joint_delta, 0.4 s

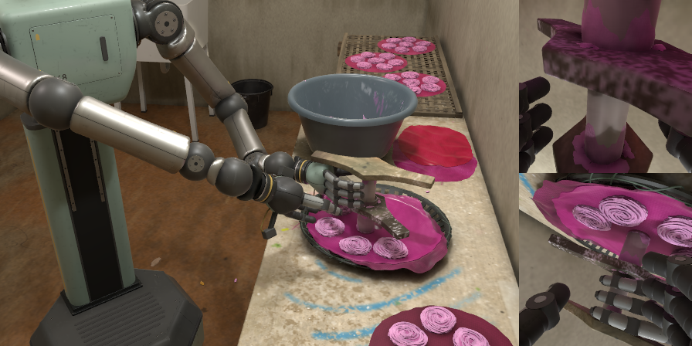R joints 87 -13 -125 45 0 20 -17, 676 307 132, 22 82 -53, -91 -3 -42, 59, tips 0 -39 145, 23 38 146, 0 38 146, -23 38 146. L joints 1 35 -21 97 44 -15 -62, 653 457 134, 91 40 8, -40 92 -1, 89, tips 0 54 145, 23 -53 147, 0 -52 147, -23 -53 147. Torso joints 678. Camera 1435 -361 798, -72 48 -49, 56 82 -2

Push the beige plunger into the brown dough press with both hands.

R500500500501500500500501t500500500i500500500m500500500r500500500 L475502500530517499487501t500500500i500500500m500500500r500500500
